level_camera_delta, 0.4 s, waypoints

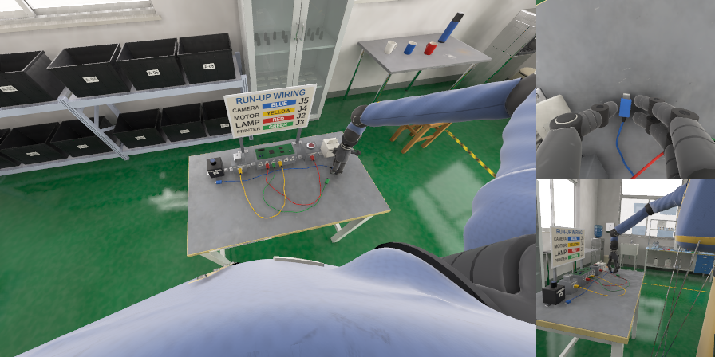R 387 855 610, 0 100 0, -22 0 -98, 26, tips 0 -25 177, 15 23 178, -15 23 178. Camera 878, 0 85 53, 100 0 0

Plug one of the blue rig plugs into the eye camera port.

R500493500500500500501t500501500i500500500m500501500
